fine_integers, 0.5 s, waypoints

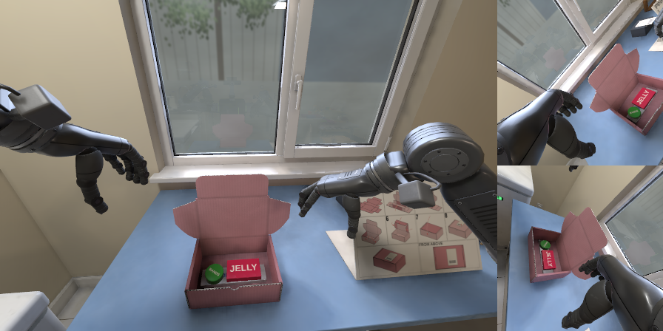R 449 -201 257, 7 2 -100, 65 75 6, 90, tips 15 -6 124, 21 97 127, 4 100 125, -13 100 122, -27 95 107. L 449 203 351, 8 -2 -100, -94 33 -8, 68, tips 15 -5 125, 21 -88 126, 4 -88 126, -13 -86 121, -27 -86 110. Base. Head -4 17. Camera 164 -7 530, 90 -7 -42, -7 -100 1
44891,-20115,25663,10775,28859,630,8979,1491,-635,12424,2113,9700,12687,379,9988,12523,-1271,10020,12173,-2737,9452,10722,44946,20281,35055,-17800,25200,-918,6765,1503,-494,12471,2116,-8760,12579,361,-8759,12555,-1251,-8648,12120,-2742,-8630,10953,0,0,0,-704,2912

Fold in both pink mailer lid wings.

49604,-18989,24303,2299,28540,2834,4850,1491,1628,12449,2109,7775,12531,382,7632,12540,-1269,7733,12171,-2711,7971,10942,48875,19849,30977,-9029,27144,-4205,4397,1503,-1738,12472,2114,-7517,12580,363,-7499,12560,-1250,-7568,12122,-2715,-7748,10933,2,16,0,-703,2913
